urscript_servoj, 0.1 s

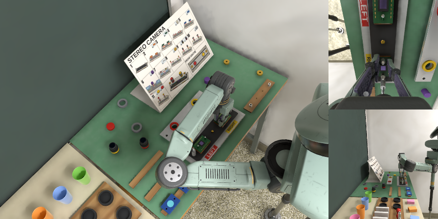R joints -32 101 73 133 70 95 3, 494 -197 882, 0 0 -100, 96 -28 0, 20. Torso joints 589. Base. Camera 323 447 2007, 30 -45 -84, -91 -40 -11
servoj([-0.5606, 1.7560, 1.2672, 2.3154, 1.2287, 1.6647, 0.0608])
rq_move(213)
set_torso([0.589])
set_base([0.000, 0.000, 0.0000])

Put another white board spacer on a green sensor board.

servoj([-0.5520, 1.7898, 1.2202, 2.2889, 1.1740, 1.6832, 0.0270])
set_base([0.000, 0.000, 0.0001])
